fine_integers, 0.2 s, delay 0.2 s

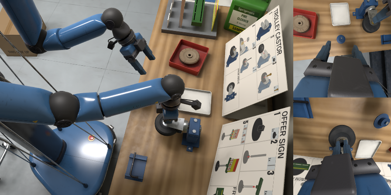R 591 51 121, -1 0 -100, -25 97 0, 12. L 470 238 185, 56 -15 -82, -25 -97 0, 70. Base. Camera 615 -342 962, -13 48 -87, 98 21 -3
59078,5112,12093,3919,-31106,2,1202,47017,23822,18528,28991,-3715,9156,7019,0,0,0

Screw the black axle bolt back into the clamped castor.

59014,5010,12059,-6379,-30705,55,0,47018,23807,18531,28992,-3716,9155,7019,-6,-14,-2
